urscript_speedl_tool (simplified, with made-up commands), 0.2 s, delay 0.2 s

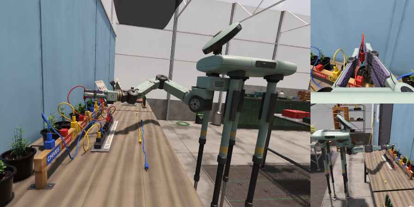R -348 114 832, -89 -4 -46, -46 1 89, 12. Base. Camera 1174, 1 16 99, 100 -8 0

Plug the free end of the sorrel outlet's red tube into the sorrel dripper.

speedl(in_tool([-0.076, -0.002, 0.007, -0.03, -0.03, -0.02]), a=5)
rq_move(255)
set_base([0.000, 0.000, 0.00])
